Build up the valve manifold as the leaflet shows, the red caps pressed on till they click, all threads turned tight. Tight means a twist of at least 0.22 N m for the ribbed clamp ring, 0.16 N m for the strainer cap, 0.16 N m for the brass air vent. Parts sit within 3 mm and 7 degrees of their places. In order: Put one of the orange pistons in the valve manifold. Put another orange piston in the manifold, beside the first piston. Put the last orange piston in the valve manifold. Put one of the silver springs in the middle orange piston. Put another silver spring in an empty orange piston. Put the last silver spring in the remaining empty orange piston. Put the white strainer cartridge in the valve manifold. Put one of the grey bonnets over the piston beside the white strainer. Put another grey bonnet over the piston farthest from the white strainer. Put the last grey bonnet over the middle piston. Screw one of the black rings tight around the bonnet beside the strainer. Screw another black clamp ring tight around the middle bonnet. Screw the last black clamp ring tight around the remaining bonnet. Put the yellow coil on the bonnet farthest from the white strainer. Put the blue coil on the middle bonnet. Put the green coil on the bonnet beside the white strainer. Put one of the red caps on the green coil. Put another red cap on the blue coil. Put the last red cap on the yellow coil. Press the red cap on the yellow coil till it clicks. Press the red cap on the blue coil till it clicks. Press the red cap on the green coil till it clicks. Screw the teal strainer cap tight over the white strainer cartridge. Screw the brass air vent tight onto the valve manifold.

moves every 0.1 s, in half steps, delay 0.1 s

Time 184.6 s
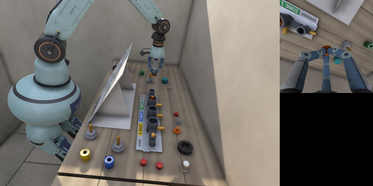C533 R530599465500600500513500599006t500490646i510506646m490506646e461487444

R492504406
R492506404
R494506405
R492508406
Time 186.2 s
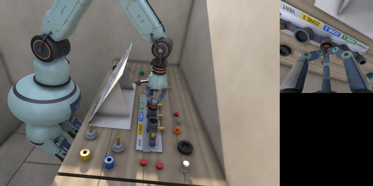C533 R525607400500600500513500599006t500490646i510506646m490506646e462488421

hold
hold
R500504500
R500510500
R500522500
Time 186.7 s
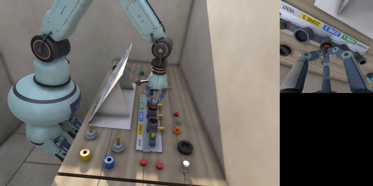C533 R526608400500600499513500599006t500490646i510506646m490506646e462488421

R500530500
R500524500
R503518501t500511494i483493490
R503510501
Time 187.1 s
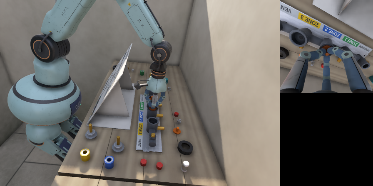C533 R525612400500600500513500599006t500490646i511505646m491506645e464490420

hold
hold
Rt500508496i487495493m510493494
R502500499500498500500t500503499i495498498m503498498
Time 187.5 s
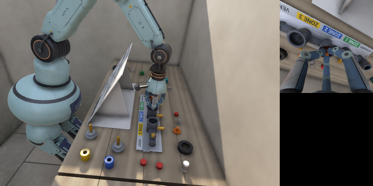C533 R525614400500600499513501599006t500490646i511505646m491506645e465491420

Rt500499500i501500500m499501500
R500496500t500497500i503502500m497502500
R502484499t500495500i504502500m496502500
R505474496500502500500t500488500i509506500m490505500
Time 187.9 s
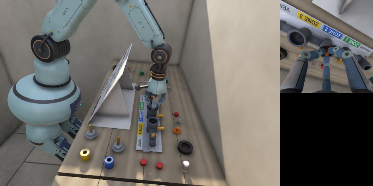C533 R526613400500600499512501599010t500488646i513506646m489507646e465491420

R518470486i507505500m492504501
R533474476
R550488463
R561502454
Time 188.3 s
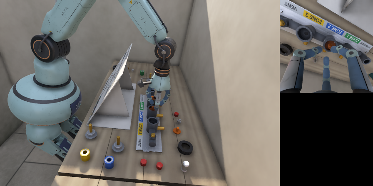C533 R529607398500600499513501599030t500477646i520511646m481511646e465490419

R569518451
R572532449
R565540452
R554542459
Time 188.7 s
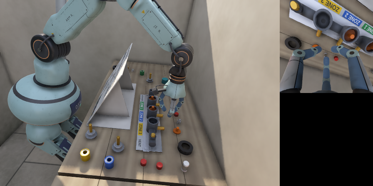C533 R544611387499600500513500599031t500477646i521512646m480512646e475501413

R540540471
R524534484
R510520494
hold
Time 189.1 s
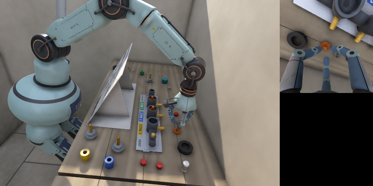C533 R552619380499600500513500599031t500476646i521512646m480512646e482513409

R500500500
hold
hold
R499510498
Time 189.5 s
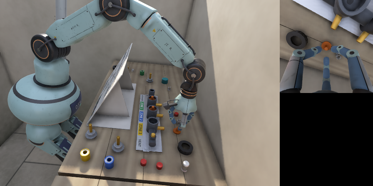C533 R553620380500600499513501599031t500476646i521512646m480512646e483514408

R497520499
R498524501
R500522500
R500512500
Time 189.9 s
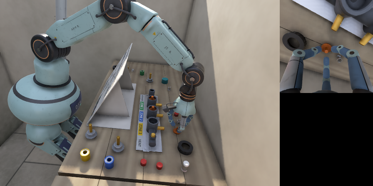C533 R553624380500600499513501599031t500476646i521512646m480512646e483515408

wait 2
R500500500
Rt500504500i496498500m504498500
hold
Rm504498500
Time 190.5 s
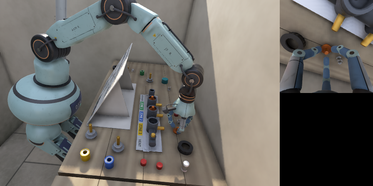C533 R553625380500600499513501599030t500477646i520511646m480511646e484516408

Rt500504500i496498500m504498500
Rt500504500i496498500m504498500
Ri496498500m504498500
Rt500504500i496498500m504497500
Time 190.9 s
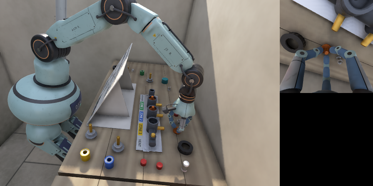C533 R553625380500600499513501599019t500482646i516509646m485509647e484516408

Rt500504500i496498500m504497500
Rt500504500i496498500m504497500
Rt500504500i496498500
Rt500501500i498498499m502499499
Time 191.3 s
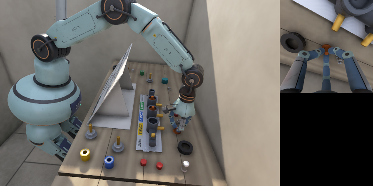C533 R553625380500600499513501599010t500487646i512507647m489506647e484516408

Rt500505497i493495495m507496495
Rt500509495i488492492m513493492
Rt500511494i486492491m514492491
R498496501t500508496i489494494m510494494
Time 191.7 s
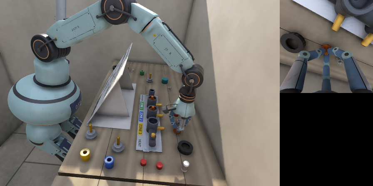C533 R553625380500600499513501599007t500488646i511506646m491505646e484516408

R491474499i490494494m509495495
R480448499
R460432497
R440428496
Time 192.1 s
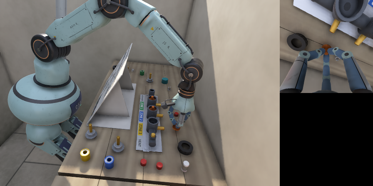C533 R550617380500600499513501599007t500488646i511506646m491505646e481512409

R426436498i489493494
R418450499t500509495i487493492m511493493
R421474497t500511494i486492491m513493492
R432496497i485491491m513492492
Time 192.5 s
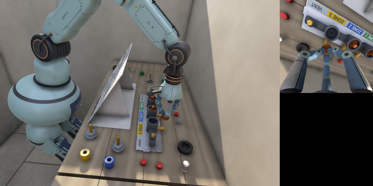C533 R533605379501600499513501599007t500488646i510506646m491505646e469496411

R454510497t500509495i488492492m511494493
R471516499t500507496i490494494m509495495
R487512499
Rm508495495
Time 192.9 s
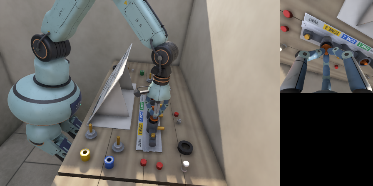C533 R524607379500600499513500599007t500488646i510506646m491505646e463491412

hold
hold
hold
R501504502
R501510504
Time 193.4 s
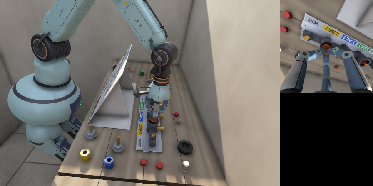C533 R524607379500600499513501599007t500488645i510506646m491505646e463491412

R501522502
R500530500
R500524500
R504516500t500508496i487493493
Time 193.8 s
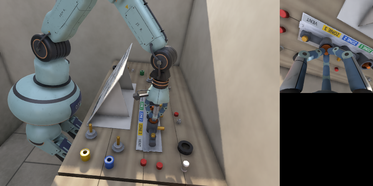C533 R524611379500600499513501599007t500488645i512506646m493504645e465493411

R503508501t500508497i489492494m506496497
R500502500
hold
hold
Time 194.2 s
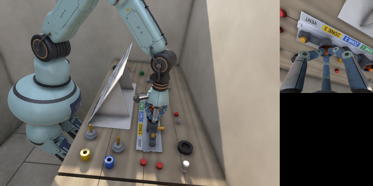C533 R524613379500600499513501599007t500488646i511506646m492504645e466494411

Rt500506497i492494495m505497497
Rt500502499i497498499m502499499
R500500500500498500500t500499500i501501500m499501500
R502496499t500497500i503502500m497502500
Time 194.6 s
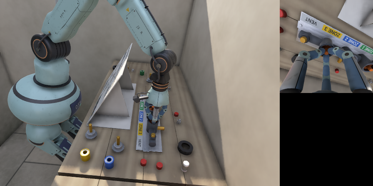C533 R524613379500600499513501599008t500487646i512507646m492504645e466494411

R503486501t500495500i504502500m495503500
R508478503500502500500t500485500i512507500m486508501
R522480511t500488500i510506500
R539488517t500492500
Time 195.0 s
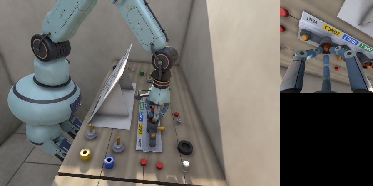C533 R526610380500600499513501599026t500478646i518511647m484509646e465493411

R560502525
R576514534
R584526537
R585532539
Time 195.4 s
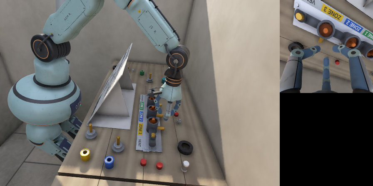C533 R540611386500600499513501599038t500473646i524514646m477513647e471498413

R577534536
R568534529
R547532520501500497500
R529526512
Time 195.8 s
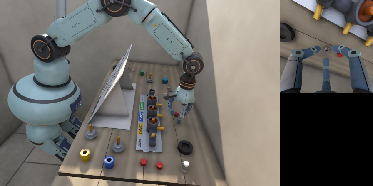C533 R555619393499600499513501599038t500473646i524514646m477513647e482511414

R513514506
hold
hold
hold
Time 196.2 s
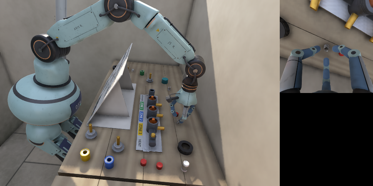C533 R558621394500600500513500599038t500473646i524514646m477513647e485515415

hold
R500510500
R500520500
R500524500
R500522500
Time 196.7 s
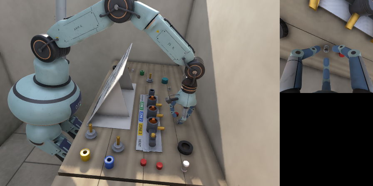C533 R558623394500600500513500599038t500473646i524514646m477513647e486516415

hold
hold
R500500500
hold
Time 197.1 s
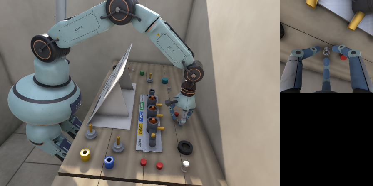C533 R558626394500600500513500599038t500473646i524514646m477513647e486517414

Rt500505500i495497500m505497500
Rt500511500i490494500m511494500
Rt500511500i490494500
Rt500503500i498498500m502499499
Rt500504498i494496497m506497497
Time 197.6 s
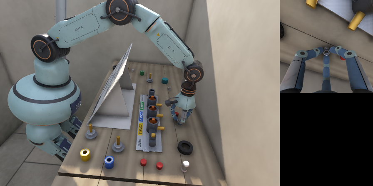C533 R558626394500600500513500599019t500483646i515509647m485508647e486517414

Rt500508497i490494495m510494495
R498498501t500511496i487493494m513492494
R493484503
R483468505i489494494m511494494
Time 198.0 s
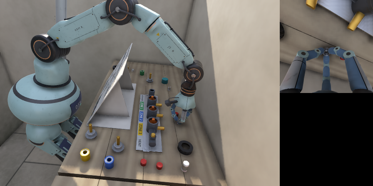C533 R557626394500600500513500599014t500485646i513507645m488507645e486517414

R465456505
R449450508t500509496i488493494
R436446513m511493494
R428448514
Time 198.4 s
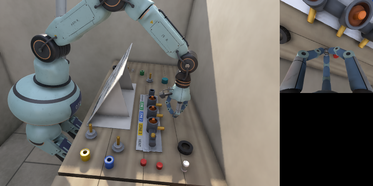C533 R549616396501600500513500599013t500485646i513507645m488507645e480507416

R425454513
R427464512
R434478512
R442490512
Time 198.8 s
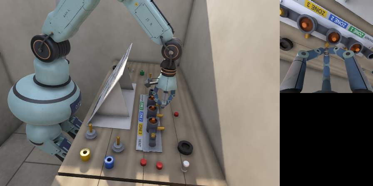C533 R533607399501600500513500599013t500485646i513507646m488507645e467493419

R461496509
R476500505
R490502502
hold
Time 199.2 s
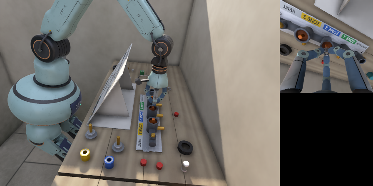C533 R525606400501600500513500599013t500485646i513507646m488507645e461488421

R500500500
Rt500509495i487495493m510492494
hold
hold
R503506501
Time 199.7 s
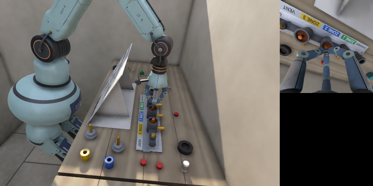C533 R525606400500600500513500599013t500485646i513507645m488507645e461488421

R503512501
R501524502
R500532500
R500526500
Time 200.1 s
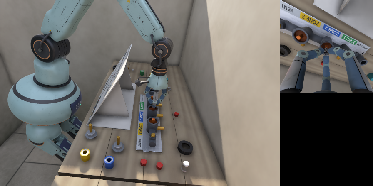C533 R526609401500600500513500599013t500485645i513507645m488507645e463489420

R500516500
hold
Rt500509496i489494494m511493494
R500500500
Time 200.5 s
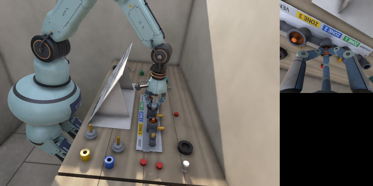C533 R526613401500600500513500599013t500485645i513507645m488507645e465491420

hold
hold
Rt500507497i491495496m509495496
R500500500500498500500t500502499i497498499m503498499
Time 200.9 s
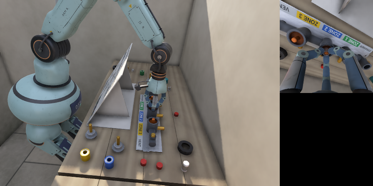C533 R526613401500600500513500599013t500485646i513507645m488507645e465491420

Rt500499500i501501500m499500500
R500496500t500497500i502502500m497501500
R501486502t500495500i504503500m495502500
R501476508500502500500t500489500i509505500m490506500
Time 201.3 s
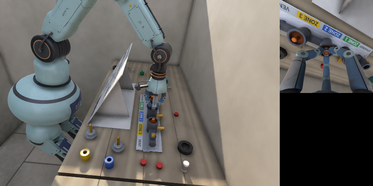C533 R526613401500600500512500599017t500483646i515508646m487508646e465490420

R504472526500504500500t500491500
R508472546500504500500t500494501
R511478571500506500500m497502501
R512484590500506500500
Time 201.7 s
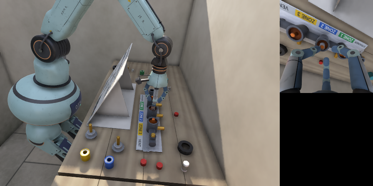C533 R527607406501600500514500599036t500473646i522513646m478513646e462488423

R514490598500506500500
R513494602500508500500
R512496605500508500500
R511498603502506499500
